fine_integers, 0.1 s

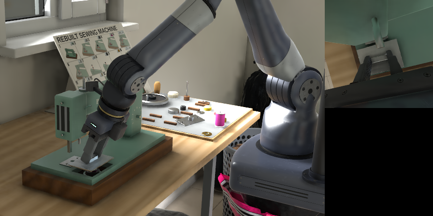R 425 374 90, 41 -1 -91, -1 -100 0, 35. Base. Camera -222 1313 558, 43 -85 -29, -89 -46 4
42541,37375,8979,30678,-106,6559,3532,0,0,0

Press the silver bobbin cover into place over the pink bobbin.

42490,37309,8952,30675,-109,6566,0,7,-25,4
